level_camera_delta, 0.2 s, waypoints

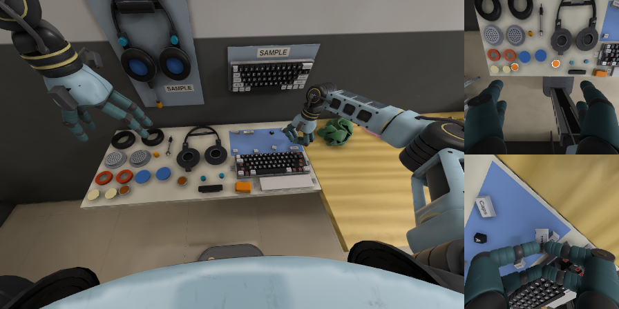R 269 520 430, -10 99 -9, 70 0 -71, 4, tips 19 -10 109, 19 11 109, -19 7 108, -19 -6 108. L -265 255 250, 0 100 0, 100 0 8, 112, tips 19 66 131, 19 -66 131, -19 -66 131, -19 66 131. Camera 558, 0 82 57, 100 0 0

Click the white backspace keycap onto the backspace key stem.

R491495462495556507496t500503499i500496497m500498499r500501499 L499500500500500500500
